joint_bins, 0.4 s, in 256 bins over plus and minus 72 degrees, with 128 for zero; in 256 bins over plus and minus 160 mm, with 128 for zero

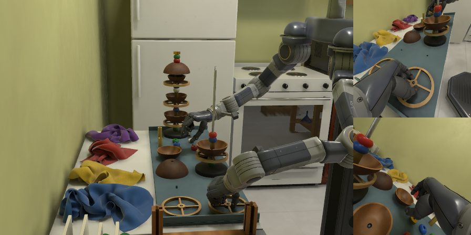R joints 68 48 -113 101 -21 -25 72, 537 -106 88, 52 23 -82, 77 30 57, 23, tips 14 20 124, 15 73 125, 6 43 74, -10 40 66, -22 39 59. L joints 65 54 -75 56 96 -80 -54, 471 322 24, -30 -29 -91, -70 71 1, 8, tips 16 -30 124, 16 -63 125, 6 -44 72, -10 -40 64, -21 -40 57. Torso joints 622. Base. Camera 747 1347 601, -11 -95 -28, -99 11 1

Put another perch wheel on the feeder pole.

130 123 129 123 121 134 128 61 128 128 128 128 128 128 128 128 128 128 128 128 128 128 128 128 128 128 128 128 128 128 0 128 127 128 128 129 128 128 128 125 128 128 125 129 127 127 128 128 128 128
